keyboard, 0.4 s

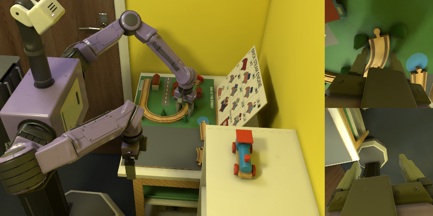R -99 890 756, 0 100 0, -11 0 -99, 94. L 98 1122 1280, 0 100 0, 87 0 -49, 52. Base. Camera 1882, 0 65 76, 100 1 0

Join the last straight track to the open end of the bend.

L> r9
